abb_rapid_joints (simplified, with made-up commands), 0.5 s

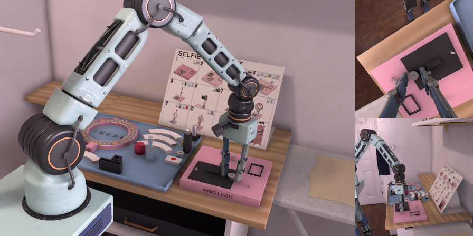R joints 23 39 -14 97 13 45 149, 463 -289 59, 1 0 -100, 21 98 0, 34. Torso joints 438. Base. Camera -559 -526 754, 82 34 -45, 41 -91 5
MoveAbsJ [23.2,38.5,-14.3,97.2,12.6,45.4,148.7], v10, fine, tool0;
g_MoveTo 34.1;
Set_torso [438.2];
Set_base [0.0,0.0,0.0];

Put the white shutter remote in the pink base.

MoveAbsJ [22.7,36.5,-14.8,97.0,12.0,47.6,148.4], v30, fine, tool0;
g_MoveTo 39.0;
Set_base [0.1,0.0,0.0];
